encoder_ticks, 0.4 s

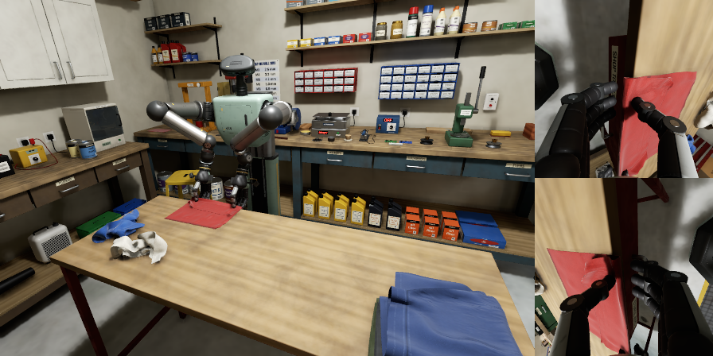R joints 103 10 -129 134 -69 -41 32, 421 -93 846, 50 1 -87, -87 -1 -50, 22, tips 0 -21 145, 23 18 147, 0 18 146, -23 19 147. L joints 100 20 -127 136 -72 -45 26, 420 129 848, 50 -1 -87, 87 0 50, 21, tips 0 20 145, 23 -18 147, 0 -19 147, -23 -18 147. Torso joints 717. Base. Camera 1435 801 1463, -83 -41 -37, -42 91 -5
3220,2157,581,3567,1261,1585,2408,22,0,-21,145,23,18,147,0,18,146,-23,19,147,3185,2271,600,3600,1232,1537,2343,21,0,20,145,23,-18,147,0,-19,147,-23,-18,147,717,0,0,2048

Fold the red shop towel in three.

3226,2165,586,3565,1265,1594,2395,8,0,-13,145,23,10,146,0,12,146,-23,11,147,3192,2278,606,3598,1235,1547,2332,5,0,11,145,23,-9,147,0,-10,147,-23,-10,147,717,0,0,2048
